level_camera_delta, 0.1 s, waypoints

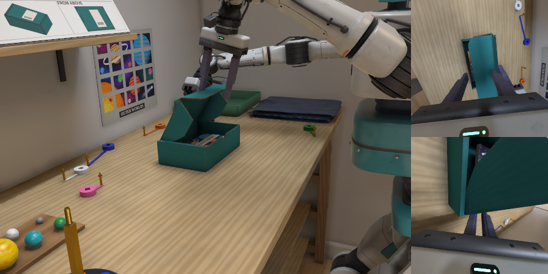R -87 363 1204, -36 76 -53, -36 -64 -68, 13. L 19 211 1093, -21 97 11, -86 -24 46, 69. Base. Camera 1216, -1 31 95, 100 4 0

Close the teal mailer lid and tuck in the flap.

R504502494499498498499 L507543497500498501501
